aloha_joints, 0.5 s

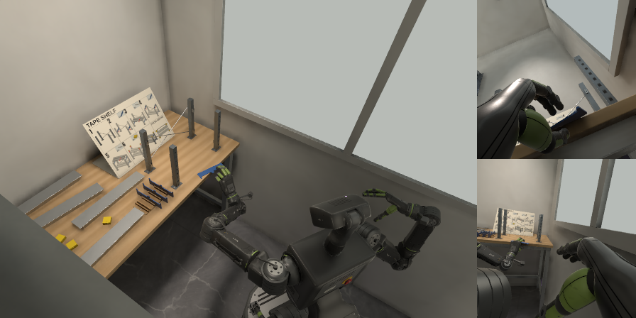R joints 155 139 -63 135 144 -95 27, 119 -319 910, 40 65 -64, 81 6 58, 96, tips 15 -12 123, 21 106 124, 4 106 125, -13 107 122, -28 104 102. L joints 81 24 -116 80 -44 -95 125, 672 153 780, 98 21 0, 0 0 -100, 30, tips 15 -25 124, 24 -70 125, 6 -69 126, -10 -40 66, -21 -39 60. Torso joints 121. Base. Camera -265 599 1863, 62 -37 -69, -44 -89 8
[1.413, 0.423, -2.017, 1.401, -0.775, -1.654, 2.179, 0.31, 0.015, -0.025, 0.124, 0.024, -0.070, 0.125, 0.006, -0.069, 0.126, -0.010, -0.040, 0.066, -0.021, -0.039, 0.060, 2.709, 2.421, -1.104, 2.358, 2.508, -1.653, 0.467, 1.00, 0.015, -0.012, 0.123, 0.021, 0.106, 0.124, 0.004, 0.106, 0.125, -0.013, 0.107, 0.122, -0.028, 0.104, 0.102, 0.121, 0.000, 0.000, 0.000]

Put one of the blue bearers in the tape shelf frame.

[1.409, 0.413, -2.014, 1.357, -0.780, -1.629, 2.194, 0.31, 0.015, -0.024, 0.124, 0.024, -0.070, 0.125, 0.006, -0.070, 0.126, -0.010, -0.040, 0.066, -0.021, -0.039, 0.060, 2.709, 2.421, -1.104, 2.358, 2.508, -1.653, 0.467, 1.00, 0.015, -0.012, 0.123, 0.021, 0.106, 0.124, 0.004, 0.106, 0.125, -0.013, 0.107, 0.122, -0.028, 0.104, 0.102, 0.121, 0.000, 0.000, 0.000]
